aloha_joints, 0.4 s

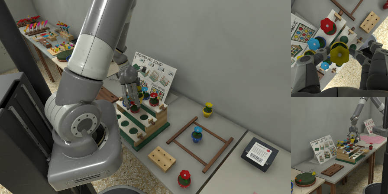R joints -29 35 45 125 -75 56 -140, 292 365 268, 26 -11 -96, -45 -89 -1, 54, tips 0 -40 176, 30 94 176, 0 37 178, -30 94 176. Torso joints 928. Base. Camera 185 -384 856, 15 76 -63, 97 -25 -6
[-0.504, 0.616, 0.782, 2.186, -1.315, 0.981, -2.448, 0.35, 0.000, -0.040, 0.176, 0.030, 0.094, 0.176, 0.000, 0.037, 0.178, -0.030, 0.094, 0.176, 0.928, 0.000, 0.000, 0.000]

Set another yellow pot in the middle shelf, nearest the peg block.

[-0.521, 0.703, 0.667, 2.288, -1.596, 0.858, -2.316, 0.25, 0.000, -0.032, 0.174, 0.030, 0.094, 0.176, 0.000, 0.024, 0.175, -0.030, 0.094, 0.176, 0.926, 0.000, 0.000, 0.001]
